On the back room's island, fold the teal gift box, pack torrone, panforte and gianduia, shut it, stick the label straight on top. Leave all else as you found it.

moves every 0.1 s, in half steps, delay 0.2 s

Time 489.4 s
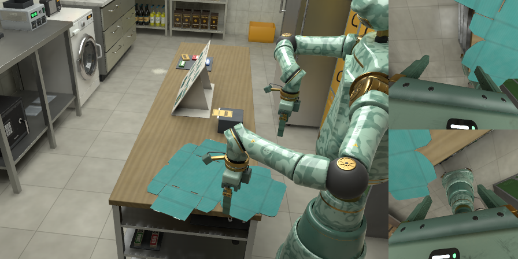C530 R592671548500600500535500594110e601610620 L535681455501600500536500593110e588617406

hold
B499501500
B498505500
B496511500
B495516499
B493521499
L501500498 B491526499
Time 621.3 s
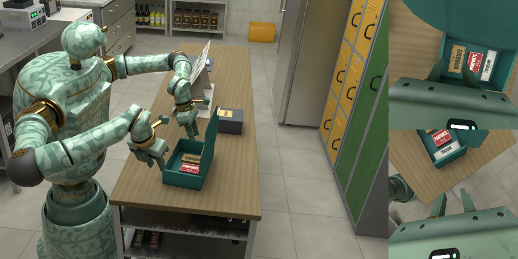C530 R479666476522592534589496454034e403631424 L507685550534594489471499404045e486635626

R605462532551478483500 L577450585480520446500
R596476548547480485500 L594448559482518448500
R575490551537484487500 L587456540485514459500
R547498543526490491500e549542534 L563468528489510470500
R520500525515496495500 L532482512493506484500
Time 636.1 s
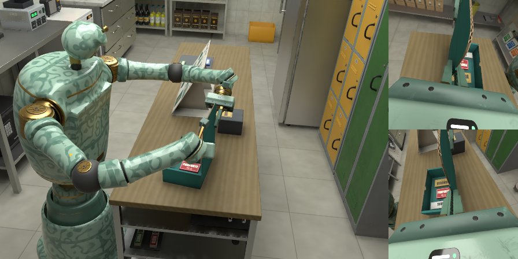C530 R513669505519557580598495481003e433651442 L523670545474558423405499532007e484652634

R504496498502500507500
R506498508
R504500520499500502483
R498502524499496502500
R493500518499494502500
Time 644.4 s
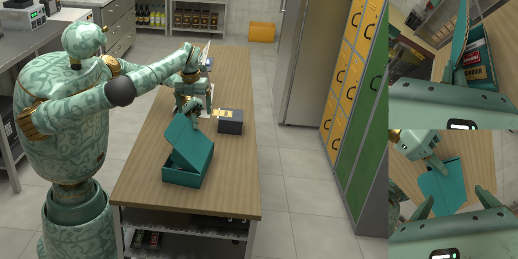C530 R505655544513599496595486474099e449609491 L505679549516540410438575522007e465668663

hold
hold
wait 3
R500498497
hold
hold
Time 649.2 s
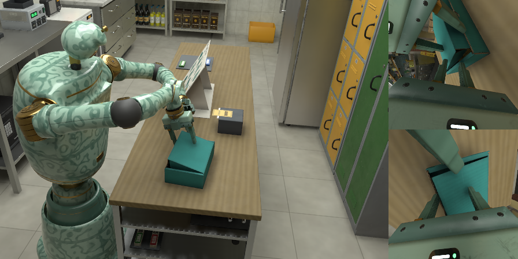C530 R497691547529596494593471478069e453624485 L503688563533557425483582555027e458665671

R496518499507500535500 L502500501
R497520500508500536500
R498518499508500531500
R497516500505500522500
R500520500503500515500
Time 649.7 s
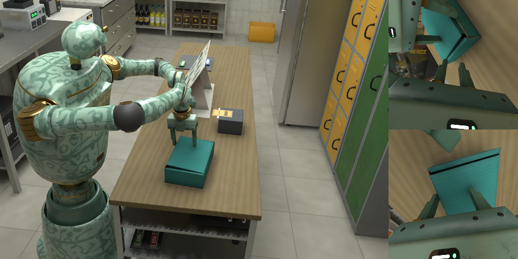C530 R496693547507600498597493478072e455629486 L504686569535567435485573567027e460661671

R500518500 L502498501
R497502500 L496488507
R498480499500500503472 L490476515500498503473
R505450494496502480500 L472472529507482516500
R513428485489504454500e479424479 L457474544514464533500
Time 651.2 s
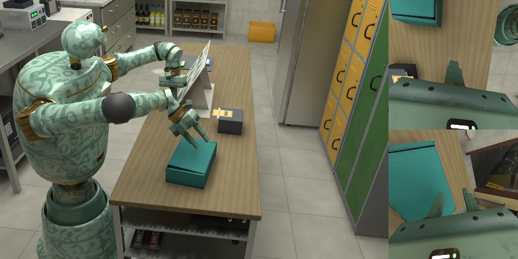C530 R514680530568571480568429479044e449616478 L482673594502598480406509532000e462639672

L498500499502498501500
hold
hold
R486504504
R471508509
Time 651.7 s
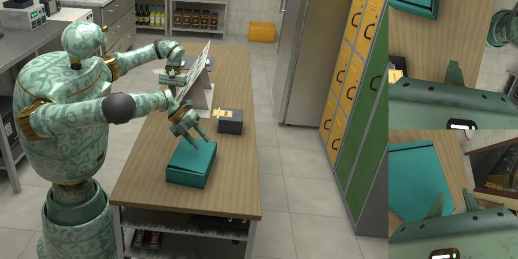C530 R514680529568570480567429479044e449616478 L480673596496598483403500525000e462638672

R456512515499498502500
R448516518499496502500
R448524518500496500500
R454532516
R472534511500498500500
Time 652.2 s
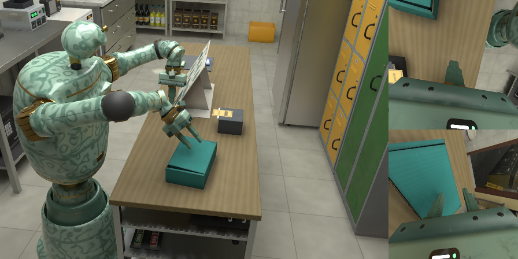C530 R506682532568571480568429481044e449615479 L480673596496598483403500525000e462638672

R488530505
R494522500500498503500
hold
R497518500
hold
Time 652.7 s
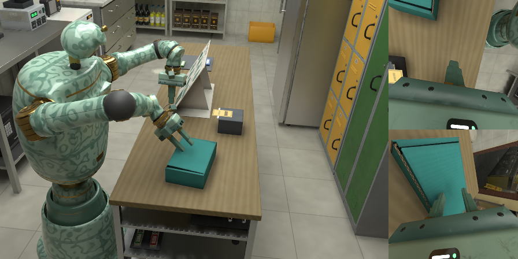C530 R500687534570569481567428482040e450616481 L480673596496599483403500525000e462638672

R497516500502500504460 L501500498500498500500
R497506497 L507504492500488503500
R497492495502502504500 L511508481500476506500
R495470488513518509500 L519510469501462508500
R486464480527538515500 L520512462499452510500
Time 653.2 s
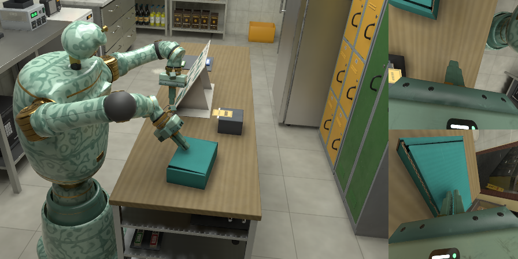C530 R500688534568571482568429481000e450617480 L481674595495598483402499519000e463638671

R479474469537554521500 L522516459501448511500
R476488461542562525500 L525518458501448511500
R475498458546564526500 L525518458501448511500
R474500457546566526500 L524518457499446510500
R474502457545564528500 L522516459499446510500
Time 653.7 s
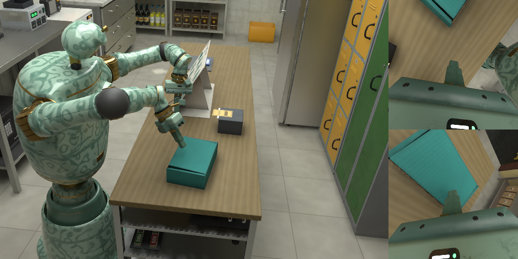C530 R495683527547586480561452437000e446611474 L487678584493598482404489476000e470637664

R474502457545564528500 L522516459499448510500
R474504457544564525500 L522516459499448510500
R474504457544564525500 L524516457501448511500
R474508457546566526500 L522518459501446511500
R477516459543562526500 L523522461499446510500
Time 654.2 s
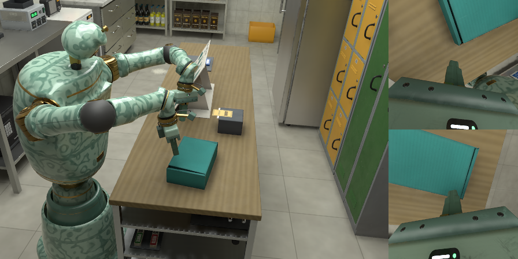C530 R489683516518598500517497402000e439613459 L493682573493598479427481434000e476637655

R480528467531544519500 L517530467499448510500
R485536477518524510500 L512536476499450510500
R490534487507510504500 L505534485501458508500
R495524493 L501526493500470506500
R497512497 L500512497
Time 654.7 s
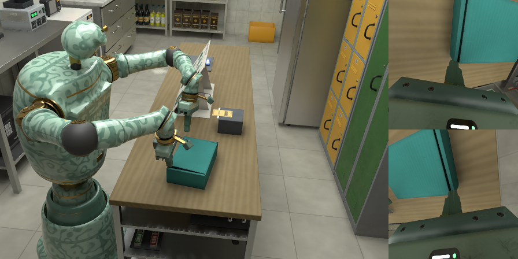C530 R484689507506597523476524406000e431621444 L498690565494597477467477409000e480638647

L500504500499496502500
hold
hold
R503504505 L500502494
R507508511499498502500 L500504487500502497500
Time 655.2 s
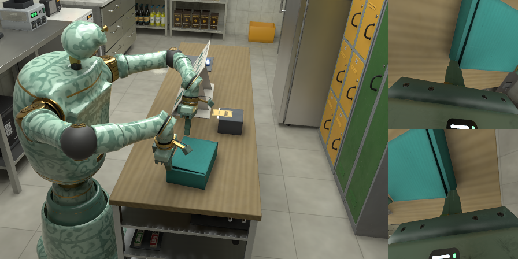C530 R483692507506597524475524406000e430623442 L498693564494597477477476406000e480639647

R507506514 L500504484
R505500512 L499500486
R501492508 L497492492
R502484507 L497484495
R503472505 L500474494
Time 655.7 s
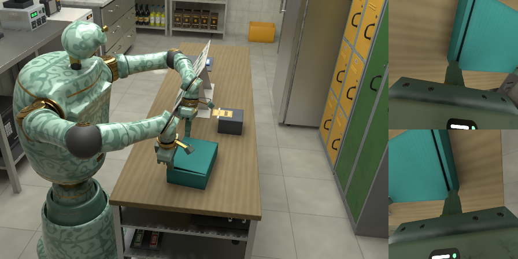C530 R485693508505597522476523406000e433623445 L499693562495597477476477406000e481639644

R507462504 L502464494
R511452502 L507452492
R517444502 L513444490
R527438499 L522438487
R537436497 L531436485
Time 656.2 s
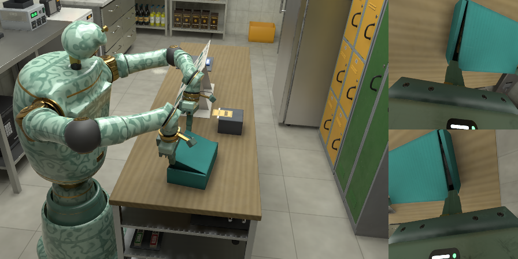C530 R487685508505597522476523406000e432620446 L500685561495597478476477406000e481635643

R546436495502500494500 L543436481497502497500
R553440493502500491500 L551440480497500495500
R560448491501502490500e513482527 L558448479495498490500
R566456488499502489500 L561454478493498489500
R571464487498502487500 L566464478493498489500
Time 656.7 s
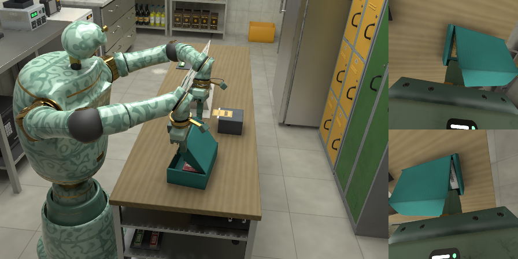C530 R498670505508597522476523406000e434615450 L511670558497597477476477406000e482627637

R569474488498502487500 L566474478496498489500
R561484487499502489500 L561484481496498489500
R547492488501502490500 L547490488497500492500
R520496483 L525494505497500495500
R488498477500500494516 L499498526497500495516
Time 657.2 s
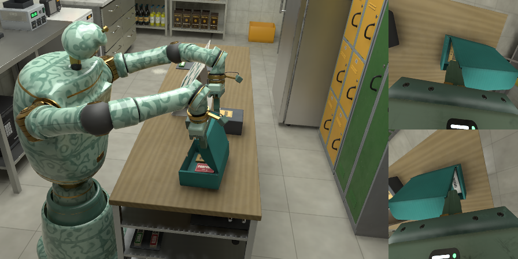C530 R515663501517597520476523406000e440614458 L528664554506597475476477406000e484625627

R448506471493502486500 L467508548497498485500
R417514471490506475500 L440518564498494475500
R397528482488508468500 L417530566496492468500
R389544500486508467500 L405544556496492465500
R395562524486506467500 L400562533497492463500
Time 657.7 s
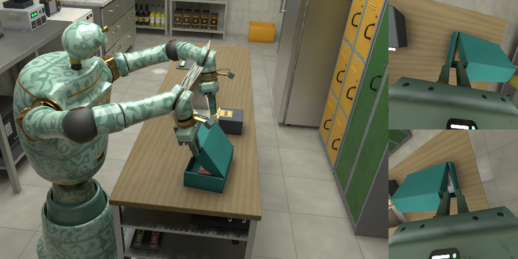C530 R505666495531594514476522405016e431613448 L522666564520594473475478406016e481627640

R408572543486506467500 L402572510497492463500
R426566547488506471500 L415566495496494468500
R445550540491504477500 L434550491497496476500
R468528525496502486500 L461528493498498487500
L483514496
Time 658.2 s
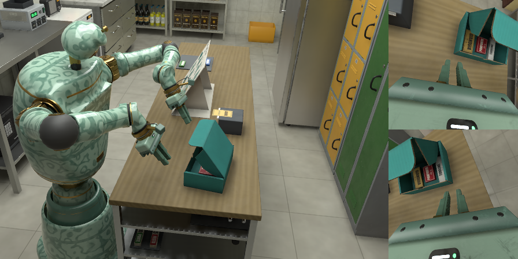C530 R482681502557582501476518405016e420613439 L499682569550582472475482405016e474635657

L496502499
L499500502500500500500
hold
hold
R503500500498500499510 L501500498501500498510
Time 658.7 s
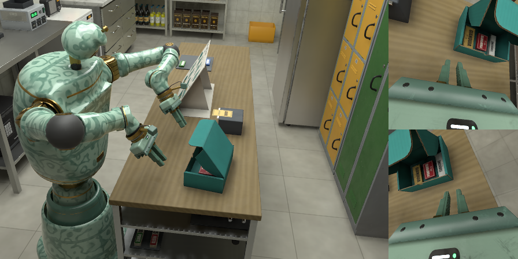C530 R479684504560580500476518405016e423614440 L495684568554579471475482405016e475637656

R516506500492502493500e518492518 L515504492503500490500
R534512500483504486500 L531510482507498480500
R555516500475504476500 L549516471509496468500
R568520500472504471500 L561518463510496461500
R574520500474502472500 L566518459508498462500
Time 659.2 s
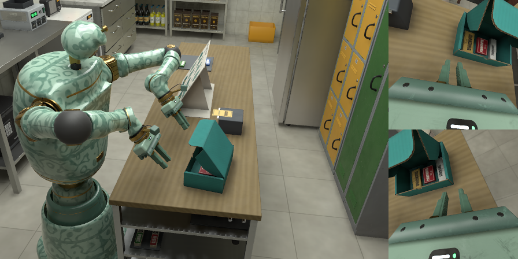C530 R484686504566575492475512404026e427613444 L500686566562575475475488404016e477638652

R572518499480502477500e545550531 L565518464508498470500
R556512496489502488500e525548508 L552514473504500483500
R541508493e511532502 L538508483
R522502495500500497500e503510500 L521502491
Re500504497
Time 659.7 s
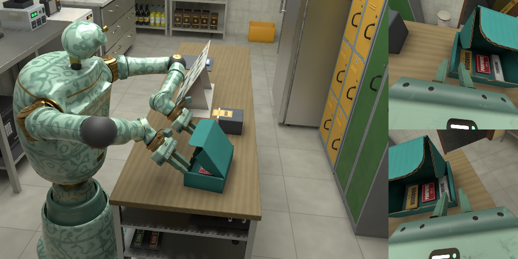C530 R501690504577560479474499403026e440622454 L515691557578559480475500403026e483644639

hold
hold
hold
R499500502
R506510500500500503490 L507510498502500504490
R521526497502498510500 L521528494502500513500e502500494
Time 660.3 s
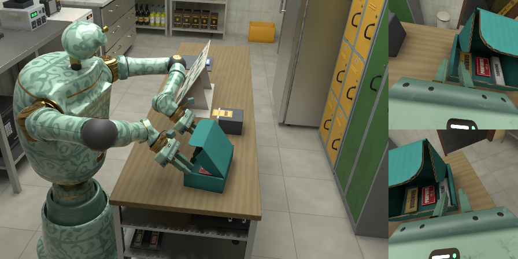C530 R503691503578559479474500403026e440624454 L517691556578559479474500403026e483645638

R532542493506498521490 L532542490505502522496e503498490
R536550492508498531500 L535550490507502529500e504498483
R531548492508500533500 L529548491508500533500
R522544493510500535500 L522544495510500535500
R514536496508500528500 L517536496508500528500
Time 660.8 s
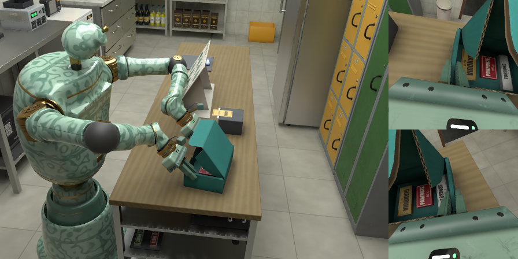C530 R509699502569570482475500403012e442627454 L523699555569570481474500403012e484645636

R510524498504500517500 L510524498503500515500
R506514500 L504512498500500506500
L500504500
hold
hold
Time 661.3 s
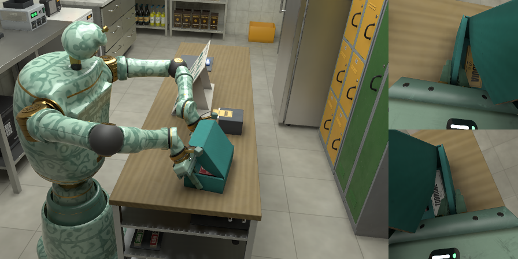C530 R513707501554583486475500403012e444630457 L527708554554583486474500403012e485646631

hold
R498498499500500500495 L500498500500500500496
hold
hold
hold
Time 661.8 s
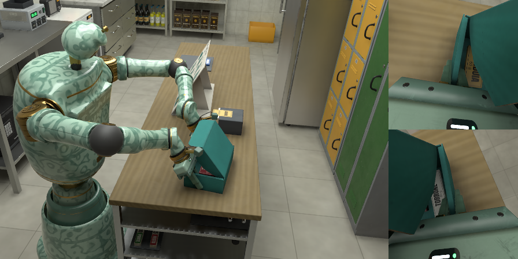C530 R513707501554583486475500403009e444630457 L527708553554583485474500403009e485646631

R492498503 L490498502500500500497
R476498506 L476498506500500500505
R460498510 L460498510
R446498514 L446498514
R436500516e493480496 L436498516
R432500518e494482498 L432500518
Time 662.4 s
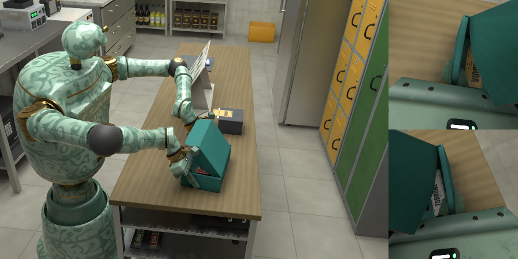C530 R509707502554583486475500403009e443629456 L523708555554583486474500403009e485646633

R439500516e496486499 L439500516
R454500513 L453500512
R474500506500500500521 L474500506500502500521
R487500502 L487500502
hold
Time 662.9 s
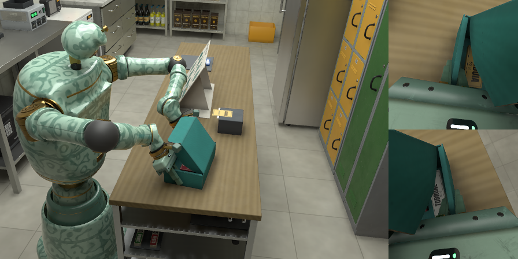C530 R494707506554583486475500403009e442626455 L508708559554583486475500403009e484645637

hold
R499500502500500500520 L500498500500500500520
hold
hold
R500498500 L499500502
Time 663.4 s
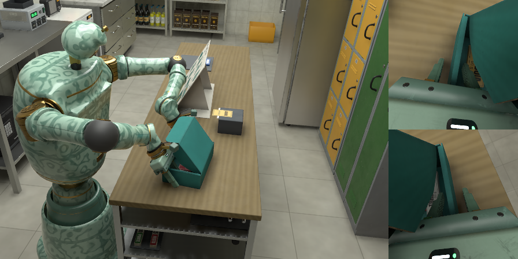C530 R493707506554583486475500403050e441625455 L507708559554583485474500403051e484645637

R500498500500500500476 L499500502500500500476
hold
hold
hold
R494488500497500495500 L494488500498500493500
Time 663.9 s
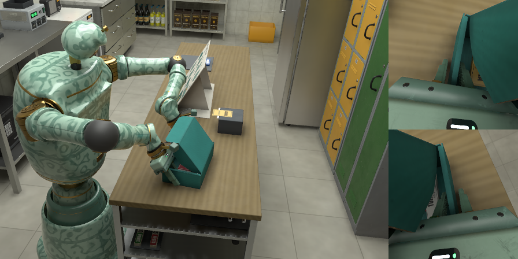C530 R493707507554583486475500403026e441626455 L507708559554583485474500403026e484645638

R486470504494500482500 L486468504496500480500
R475450508492500472500 L475450505492500472500
R465438510492500469500 L467438508492500469500e500476503
R462436507494500476500 L464436514494500476500
R457438500 L462438520
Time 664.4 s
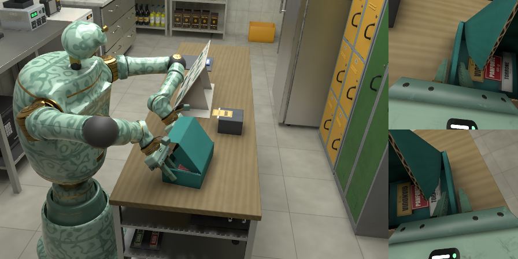C530 R489700507565574483475499403026e441623455 L503701560565574482474500404026e483644639

R464448493 L471450525
R476468485500498500500 L486470525
R487484478495482506500 L499482526507516504500
R492488475488456514500e435506426 L505486525519546506500
R491486477482436518500e414506410 L505486525526566507500
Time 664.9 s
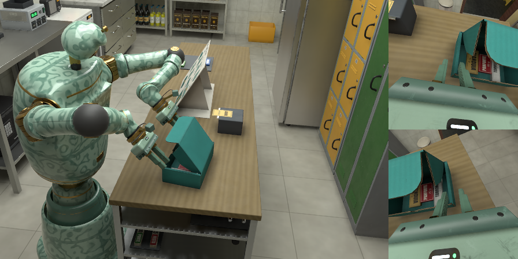C530 R481688506571568483477499403026e436614454 L497688565570568480473500404026e482637643

R490484478480426520500e406502422 L503484524528574508500
R493486478480426520500e415500440 L505486522528574508500
R497486476480426520500e427500456 L509484521528574508500
R500484476479426521500 L512484520528574508500
R504482477479426521500 L514482517528574508500
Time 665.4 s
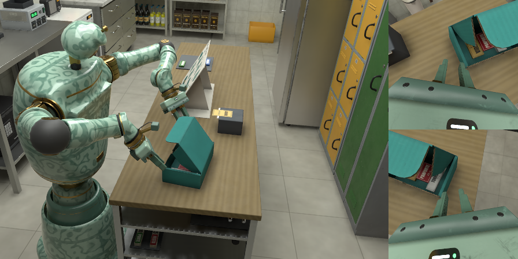C530 R479684500560579510536485408026e416614435 L498685572547579462423515438026e469636664

R508482481479424519500 L517482514528574508500
R510484482480424520500 L518484510528574508500
R510486485482434518500 L515486507523566507500
R508488491485450514500 L512490505519550506500
R502494494491468508500 L506492505513532503500
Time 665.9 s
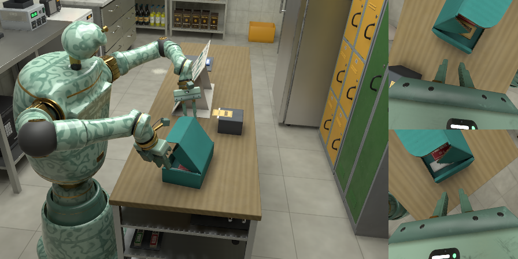C530 R481680494531591526587484453026e410614432 L503681576514591462401516501026e468633665

R500498497496486505500 L502496501506514500500
hold
hold
hold
R526506488505500497474 L504472493506500500540
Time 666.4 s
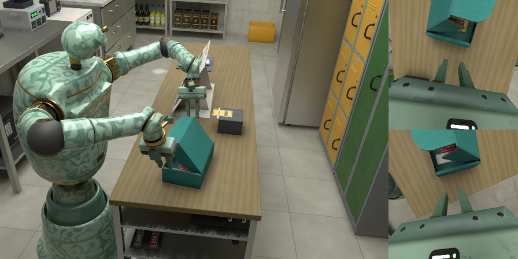C530 R482679493520594526595487472026e414615434 L504680576505594467403513522026e471631661

R555514476511502493500 L507442480511500499540
R586526461516502493500 L510414458518500500537e523426430
R607530455521502491500 L507406440521500500500
R618536461525502490500e549562516 L495428414524500500500
R613540478526504488500e560562528 L480460388525502498500
